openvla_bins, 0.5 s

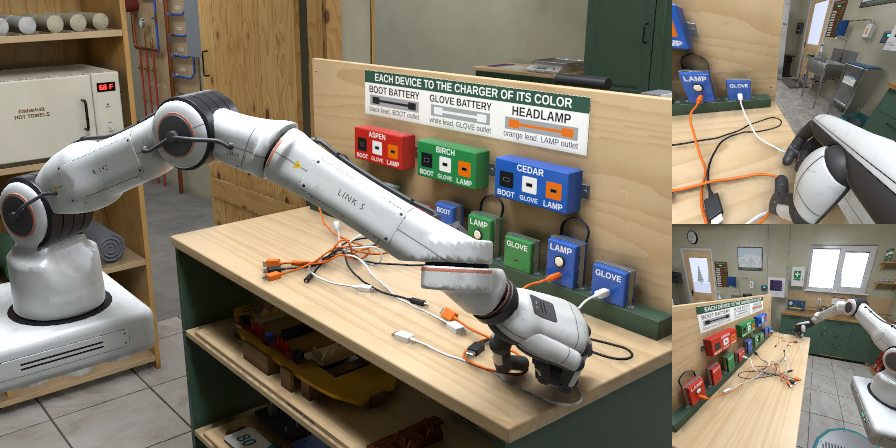R 296 217 1166, 5 72 69, 100 -3 -4, 8, tips 25 45 155, 25 88 157, 9 61 104, -14 57 94, -30 56 84. Base. Camera 570, -2 -95 -30

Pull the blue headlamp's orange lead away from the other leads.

127 100 120 128 128 128 14 128 128 128 128 128 128 128 128 129 128 128 128 128 128 128 128 128 128
